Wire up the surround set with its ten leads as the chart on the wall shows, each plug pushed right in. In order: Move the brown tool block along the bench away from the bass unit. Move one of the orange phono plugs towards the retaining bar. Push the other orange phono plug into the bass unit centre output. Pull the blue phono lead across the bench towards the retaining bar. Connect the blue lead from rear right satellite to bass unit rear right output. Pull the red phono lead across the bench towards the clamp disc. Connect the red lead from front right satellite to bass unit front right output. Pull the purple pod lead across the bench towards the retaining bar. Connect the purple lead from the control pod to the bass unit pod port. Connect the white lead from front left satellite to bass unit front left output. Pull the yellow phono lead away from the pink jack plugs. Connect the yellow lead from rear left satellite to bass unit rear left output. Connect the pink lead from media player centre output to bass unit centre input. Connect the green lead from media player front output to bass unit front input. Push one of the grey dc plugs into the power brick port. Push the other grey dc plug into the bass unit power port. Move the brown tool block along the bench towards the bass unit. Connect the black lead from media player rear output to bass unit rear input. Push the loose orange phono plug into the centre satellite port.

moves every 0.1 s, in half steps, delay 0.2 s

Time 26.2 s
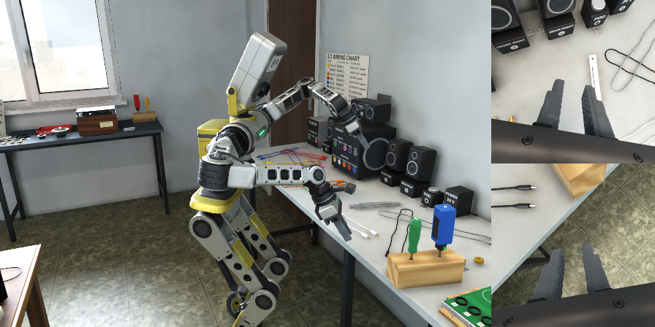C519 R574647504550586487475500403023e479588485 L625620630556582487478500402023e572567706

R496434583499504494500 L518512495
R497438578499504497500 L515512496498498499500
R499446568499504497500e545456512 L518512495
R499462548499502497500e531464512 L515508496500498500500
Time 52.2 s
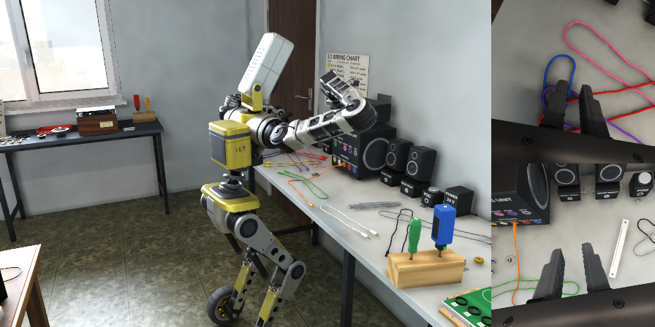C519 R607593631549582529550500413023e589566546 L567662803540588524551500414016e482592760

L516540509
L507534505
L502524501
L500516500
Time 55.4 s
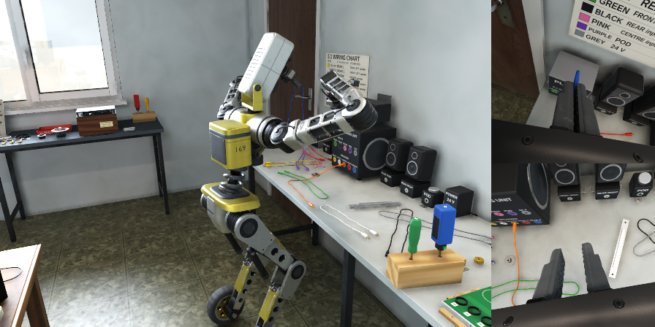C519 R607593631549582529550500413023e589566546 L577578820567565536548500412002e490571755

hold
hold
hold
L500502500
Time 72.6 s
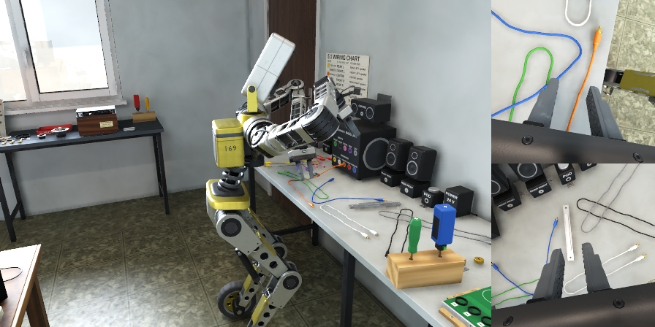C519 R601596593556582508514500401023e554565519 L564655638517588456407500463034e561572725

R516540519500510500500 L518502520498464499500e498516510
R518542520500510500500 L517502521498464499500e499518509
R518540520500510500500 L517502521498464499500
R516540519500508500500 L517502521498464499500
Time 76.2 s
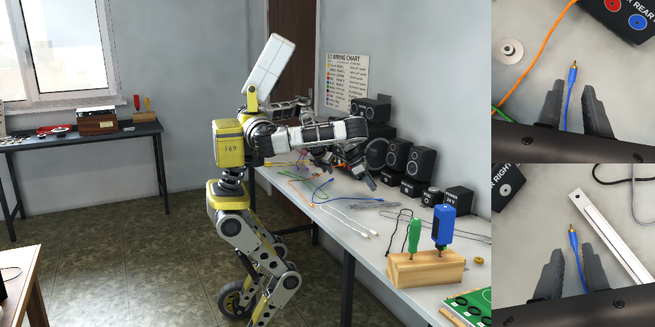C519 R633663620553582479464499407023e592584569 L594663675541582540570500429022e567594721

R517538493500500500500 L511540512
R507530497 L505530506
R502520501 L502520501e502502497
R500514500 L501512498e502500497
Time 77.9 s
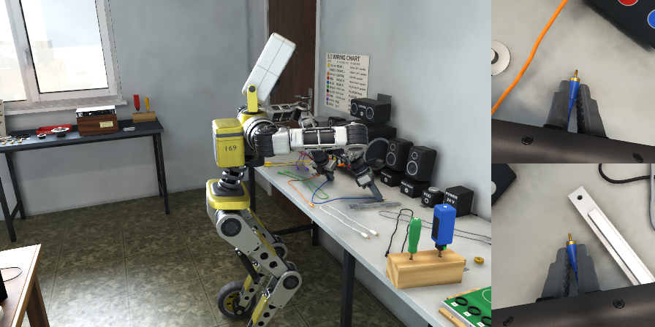C519 R637670619554582481466500406010e592590569 L598671679541582540570500428010e566599723

R534456514500466500500 L516454494500518500500
R545480516500464500500 L523466492500522500500
R547502516501464498500 L533480491500524500500
R546516517501464498500 L539494493500524500500
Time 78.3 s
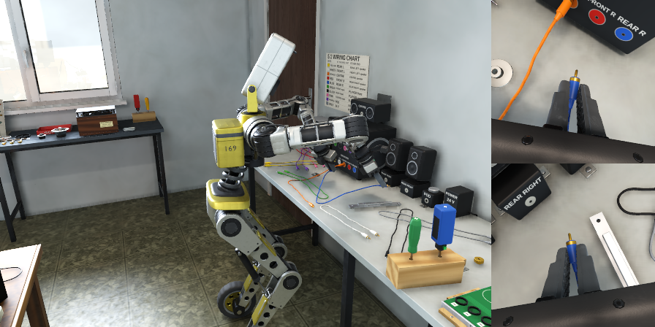C519 R642658621556582492486500401010e591582564 L600660677545582535561500421010e565592725

R543530515500464500500 L541506497500524500500e494492508
R539538515500464500500 L542514502500526500500e493496510
R539542515500464500500 L544518506500526500500
R537540513500466500500 L540520509500524500500
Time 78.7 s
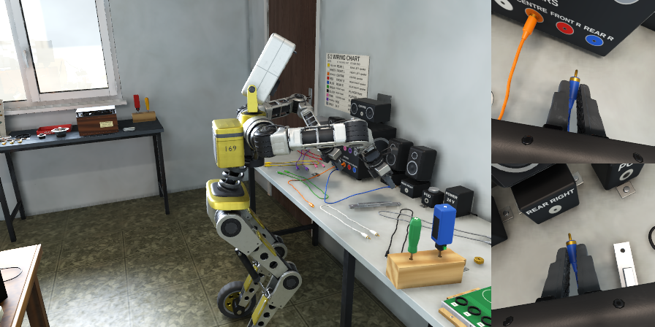C519 R652663625556582508514500401010e591586563 L608659676551582526546500411010e564589727

R521524508501478498500 L523514506500516500500
R506506502 L508504503
hold
hold
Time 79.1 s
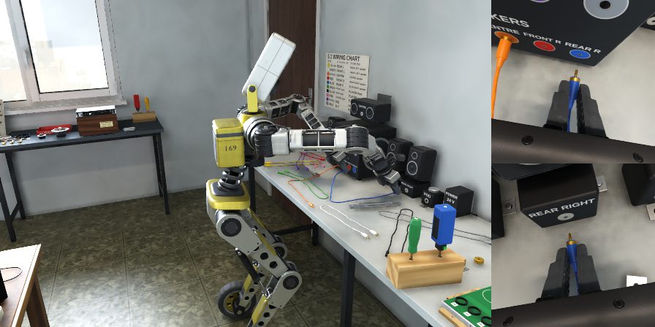C519 R658669627554582519533500406011e591591564 L615662678554582519532500405010e562590730

R512500504 L510502502
R521500508499500502500 L518504505
R520502509 L520504506
R517502507 L515502506
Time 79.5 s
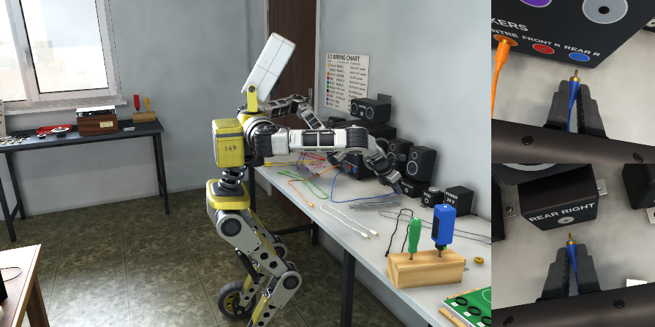C519 R660669627554582519533500406011e592592564 L617662678554582519533500405010e562590730

R511500505 L512500504
R508500503 L508500503
R508498503 L508500503
R508498503 L506500502
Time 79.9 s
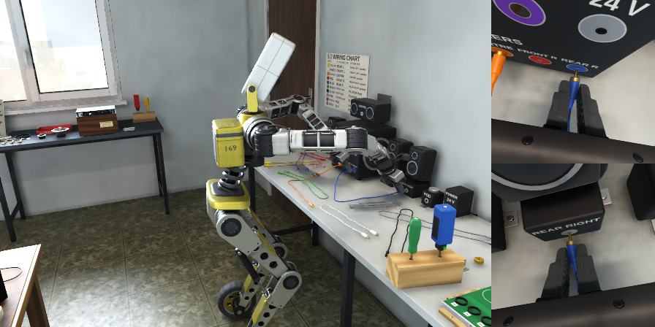C519 R663670629554582519533500406011e592593568 L620663679554582519533500405010e562591730

L506498502
hold
hold
R509498504 L510498502
R515498506 L514498505
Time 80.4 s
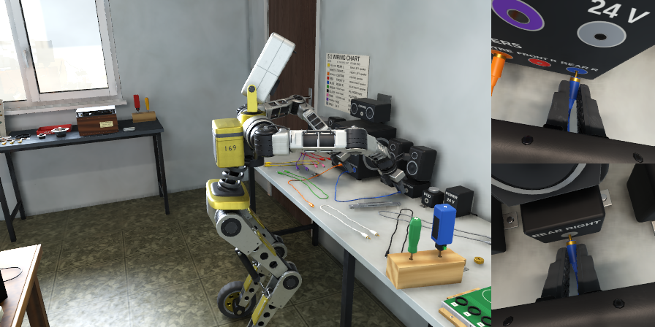C519 R663670629553583519533500406011e592594568 L620663679553583519533500405010e562591729

R520498506 L518500505
R521500508 L521500508
R526500508 L524500507
R528500509 L528500509
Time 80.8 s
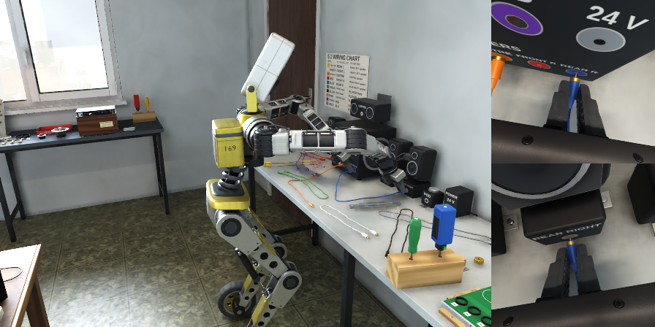C519 R664669629552583518533500406011e592595570 L621663680553583519533500406010e562591729

hold
hold
R512500504 L512500504
R504500501503500495516 L504500501501500496515e499496502
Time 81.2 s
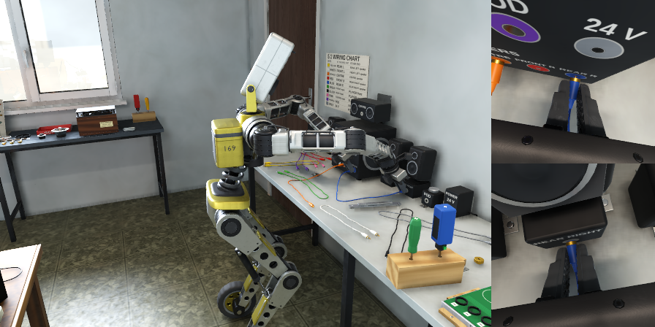C519 R665669630552584518533500406011e592595571 L622663680552583518533501405010e562591729

L502500501e499496502
R500504500 L500500500e500498500
Le499496502
R497496498e498490499 L497496498
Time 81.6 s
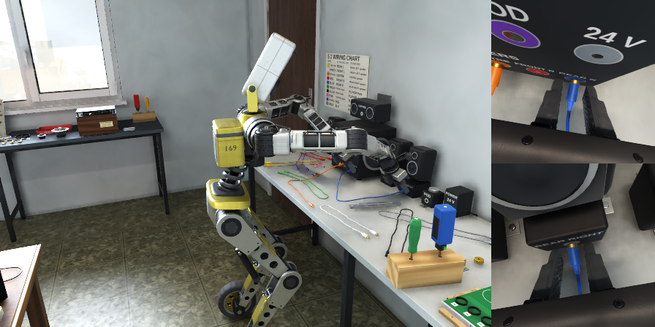C519 R666669630553582519533500406027e593595570 L623663680553583519533500406025e562591729

R485474494 L483476493
R468450490 L469452488
R461440485 L462440488
R464446485 L465446488
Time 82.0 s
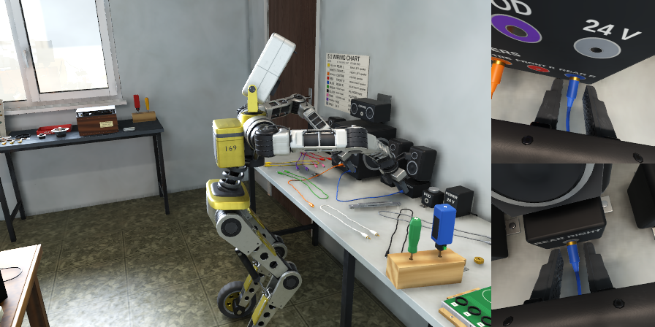C519 R664667629554582519533500406027e592592569 L621661679554582519533500405025e562589729

R479468492 L479468492
L492490497
L500500500
R500500500
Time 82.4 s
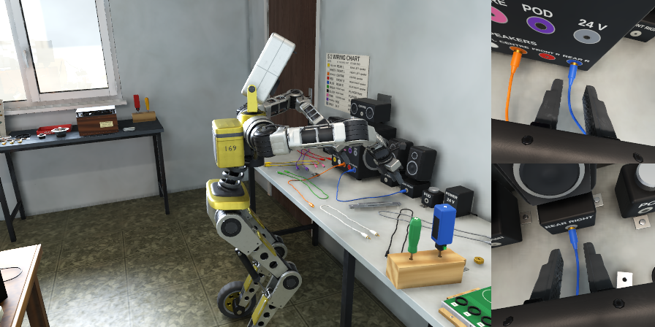C519 R657656627554582519533500406027e590584561 L614650677554582519533500405025e560584731

R497496498 L501492503
R484482491 L500458510
R471468482500502500500 L499420519500498500500e475456519
R464460478500504500500 L498402523499498502500e468448522
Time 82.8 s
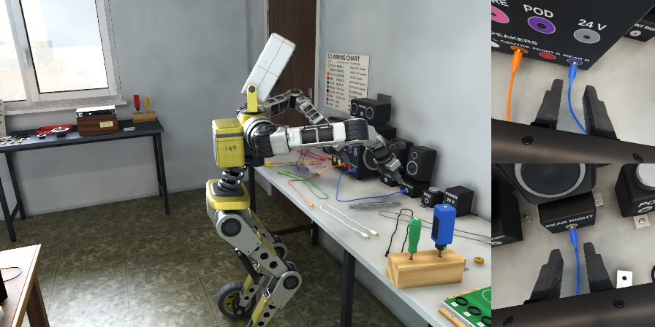C519 R657656627554582519533500406027e590584561 L614649677554582519533500405025e560583731

R463460477500504500500 L498400523e469452517
R463460479 L500402524499498502500e468456514
R463462479500502500500 L498402523499498502500
R464462478500504500500 L498400523501496503500
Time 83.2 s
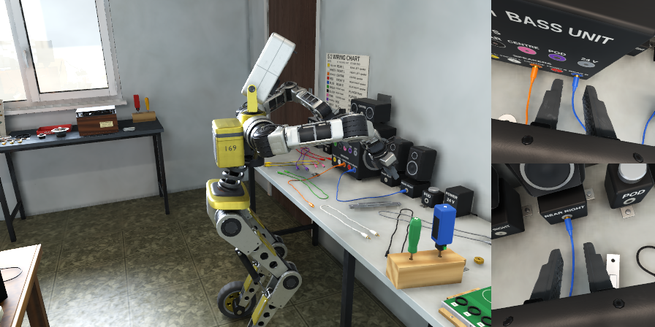C519 R650648622554582518531500405027e587578553 L614630682553583519534500406025e554573736

R464460478e478470472 L500400524501498503500
R463460479499504502500 L499402526499498502500
R463460479 L498404530499498502497
R464462478500504500500 L497410539501498503500
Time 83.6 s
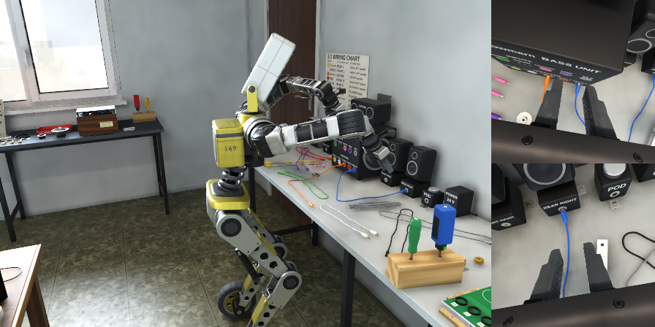C519 R642640617555582517529500404027e582572546 L614608687551584519535500406025e547565738

R464460478 L495418553501498503500
R463460479500502500500 L493432570499496502500
R463460479499504502500 L490448585499496502500
R464462478499504502500 L488468594e456508532
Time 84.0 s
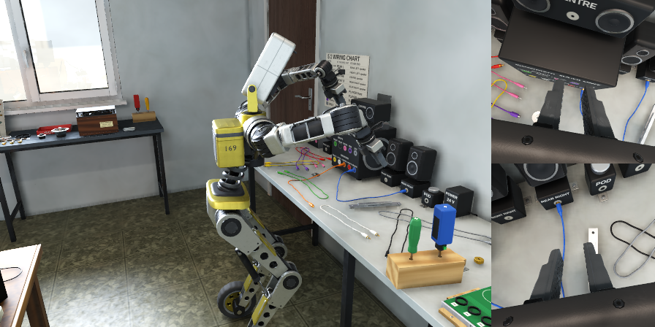C519 R634631613555582516526500404027e576568540 L613588696549585519536500407022e542560739

R466460479500502500497 L488484599499498502500e454514534
R464460478500502500500 L487494600
R464460478500504500500e468482476 L487498600501498503500
R464462478 L485500602
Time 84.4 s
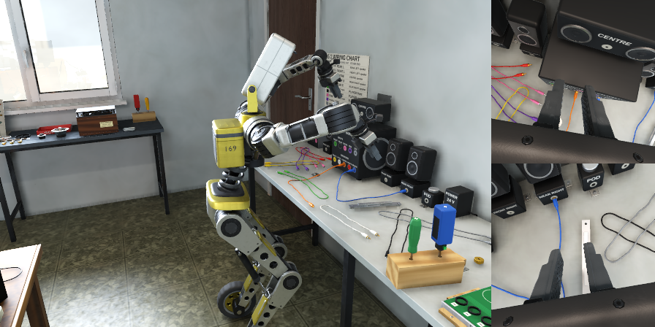C519 R626622608556582514524500403024e570566533 L610580716548586519538499408022e533562746

R464462478499504502500 L485500602501498503500
R463460479 L487500600
R465460480500504500500 L487500600499496502500
R464460478 L488504601
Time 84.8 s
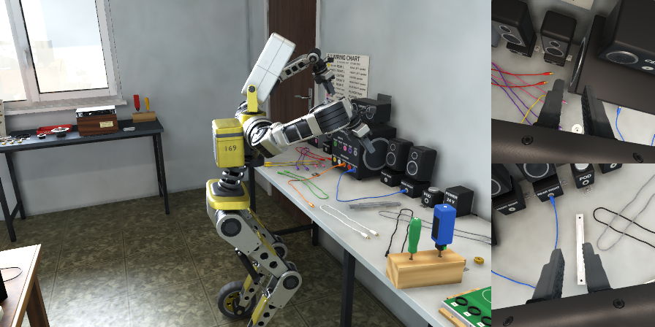C519 R617613603556582513522500402024e563563528 L607580738546587519539500408022e525567753

R464460478500502500500 L491508601
R464462478499504502500 L497514600501498503500
R465462480 L500520598e496504502
R469464481500502500500 L511532593501498503500
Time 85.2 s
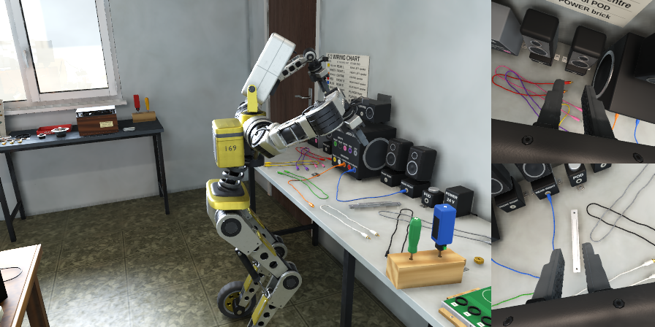C519 R609604598556582512520500402024e557563523 L605580760545587519540499409022e520572756

R471468482500502500500 L517542587
R474472485500504500500 L520544572500498500500
R477476487 L519536557500498500500
R487486491 L511520530
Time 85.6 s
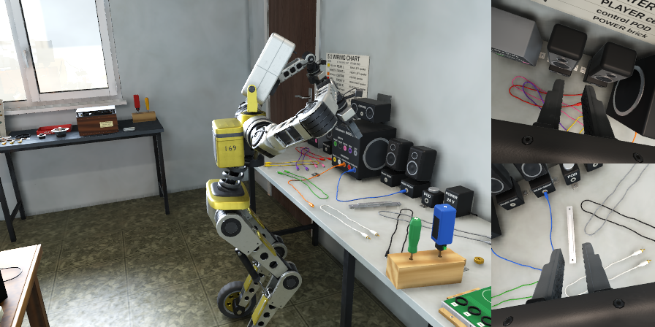C519 R602596594556582511518500402024e552563520 L607587781543588519542500409022e522573756

L504506508
hold
hold
hold
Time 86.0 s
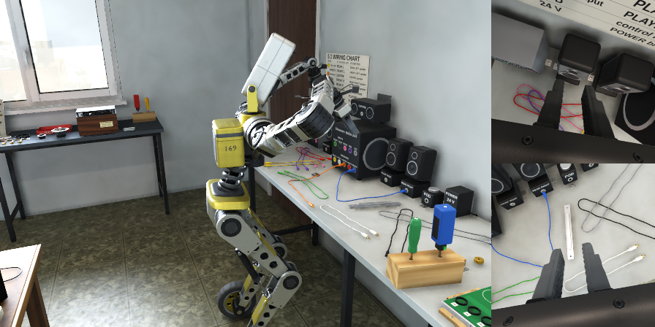C519 R599593592557582510517500401024e550563518 L609592789542588520542500409022e525574755

hold
hold
L501498498
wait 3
B500500505
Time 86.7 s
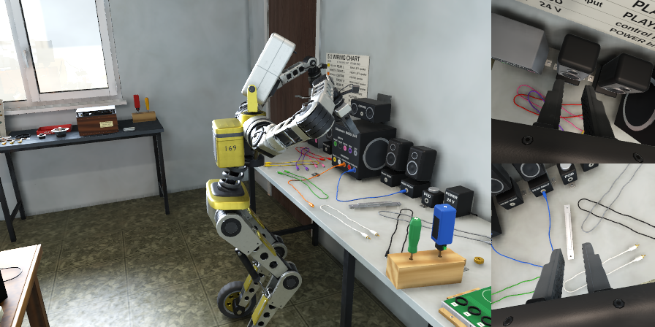C519 R599593592557582510517500401024e550563519 L609592789542588520542500409022e525574755

B500500519
R499500502 L498500503 B500500536
L497502505 B500500551
L498502503500498500500 B500500558
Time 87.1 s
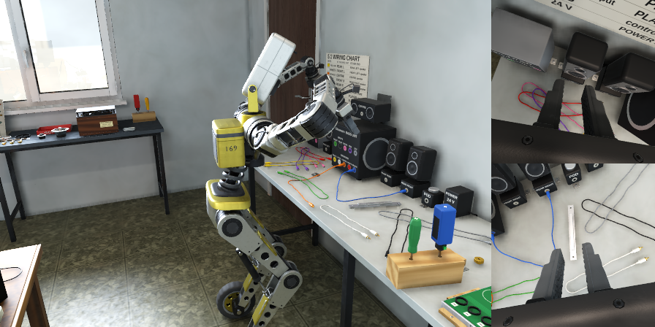C519 R601593596556582512520500402024e552563520 L603592793542588522546500411022e522574756

R501500503 B500500557
B500500548
R501500498 B500500532
B500500513
